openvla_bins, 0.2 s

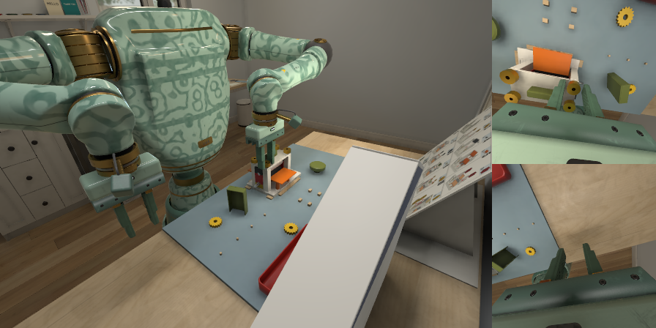R -192 109 429, 6 87 49, -73 38 -57, 34. L 59 -6 677, 6 87 49, -69 39 -61, 32. Base. Camera 450, -7 -87 -49

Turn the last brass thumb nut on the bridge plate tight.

128 128 128 128 128 128 78 128 128 128 128 128 128 1 128 128 128
